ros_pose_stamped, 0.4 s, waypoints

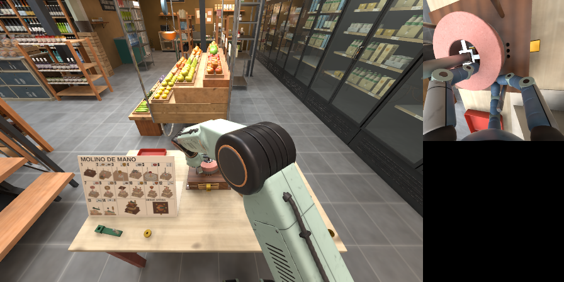R 530 266 125, 25 -19 -95, -73 60 -31, 31, tips 0 -36 145, 2 15 142, -14 13 140. Base. Head 0 41. Camera 59 210 717, 75 0 -66, 0 -100 0
pose: {position: {x: 0.5305, y: 0.2663, z: 0.1247}, orientation: {x: -0.423, y: 0.892, z: -0.142, w: 0.073}}
gripper: {position: 0.0308}
thumb: {thumb_x: 0.0000, thumb_y: -0.0361, thumb_z: 0.1454}
index: {index_x: 0.0021, index_y: 0.0148, index_z: 0.1415}
middle: {middle_x: -0.0143, middle_y: 0.0129, middle_z: 0.1398}
base: {forward: 0.0000, left: 0.0000, turn_left: 0.000}
head: {pan: -0.001, tilt: 0.722}

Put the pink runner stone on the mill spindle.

pose: {position: {x: 0.5305, y: 0.2663, z: 0.1497}, orientation: {x: -0.421, y: 0.892, z: -0.147, w: 0.071}}
gripper: {position: 0.0412}
thumb: {thumb_x: 0.0000, thumb_y: -0.0381, thumb_z: 0.1466}
index: {index_x: 0.0191, index_y: 0.0109, index_z: 0.1465}
middle: {middle_x: -0.0223, middle_y: 0.0129, middle_z: 0.1469}
base: {forward: 0.0001, left: 0.0002, turn_left: 0.000}
head: {pan: -0.010, tilt: 0.725}
